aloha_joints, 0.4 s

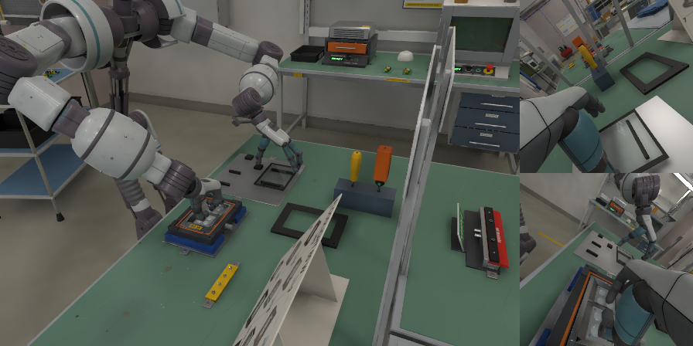R joints -65 125 40 98 154 -33 -99, 584 -272 843, 1 9 -100, 4 100 9, 3, tips 24 42 133, 27 75 135, 9 55 89. L joints 76 39 -86 114 24 -81 85, 649 59 871, 2 0 -100, -99 -10 -2, 119, tips 21 17 150, 30 -133 152, 6 -133 153. Torso joints 524. Base. Camera 1210 -995 1550, -44 73 -51, 87 50 -3
[1.327, 0.678, -1.492, 1.983, 0.422, -1.414, 1.484, 1.00, 0.021, 0.017, 0.150, 0.030, -0.133, 0.152, 0.006, -0.133, 0.153, -1.126, 2.175, 0.698, 1.715, 2.691, -0.571, -1.731, 0.02, 0.024, 0.042, 0.133, 0.027, 0.075, 0.135, 0.009, 0.055, 0.089, 0.524, 0.000, 0.000, 0.000]

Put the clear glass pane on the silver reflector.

[1.327, 0.678, -1.492, 1.984, 0.422, -1.414, 1.485, 1.00, 0.022, 0.017, 0.150, 0.030, -0.133, 0.152, 0.006, -0.134, 0.153, -1.102, 2.169, 0.689, 1.730, 2.681, -0.574, -1.713, 0.02, 0.024, 0.041, 0.133, 0.027, 0.075, 0.135, 0.009, 0.054, 0.093, 0.524, 0.000, 0.000, 0.000]
